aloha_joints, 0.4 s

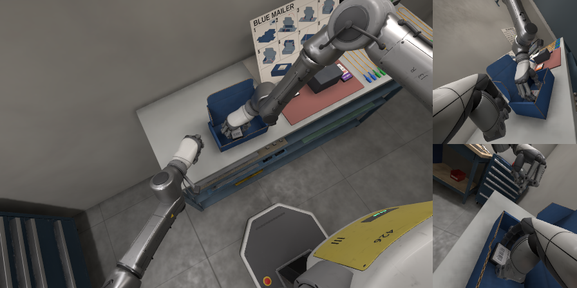R joints 96 17 -136 93 124 12 -20, 582 32 904, 1 1 -100, 20 98 1, 44, tips 14 21 134, 25 81 135, 7 80 135, -11 77 131. L joints 24 66 -61 109 -12 -2 68, 562 198 1000, 31 -35 -88, -58 66 -47, 0, tips 22 -48 87, 19 -51 134, 7 -47 81, -11 -43 71. Torso joints 892. Base. Camera 246 238 1786, 35 -11 -93, -47 -88 -7
[0.421, 1.145, -1.072, 1.910, -0.210, -0.040, 1.187, 0.00, 0.022, -0.048, 0.087, 0.019, -0.051, 0.134, 0.007, -0.047, 0.081, -0.011, -0.043, 0.071, 1.678, 0.293, -2.371, 1.615, 2.161, 0.205, -0.346, 0.42, 0.014, 0.021, 0.134, 0.025, 0.081, 0.135, 0.007, 0.080, 0.135, -0.011, 0.077, 0.131, 0.892, 0.000, 0.000, 0.000]

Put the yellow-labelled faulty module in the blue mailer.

[0.424, 1.146, -1.074, 1.910, -0.209, -0.040, 1.188, 0.00, 0.023, -0.047, 0.086, 0.019, -0.052, 0.134, 0.007, -0.047, 0.081, -0.011, -0.043, 0.071, 1.669, 0.291, -2.368, 1.604, 2.153, 0.189, -0.340, 0.43, 0.014, 0.020, 0.134, 0.025, 0.082, 0.135, 0.007, 0.082, 0.135, -0.011, 0.077, 0.132, 0.892, 0.000, 0.000, 0.000]
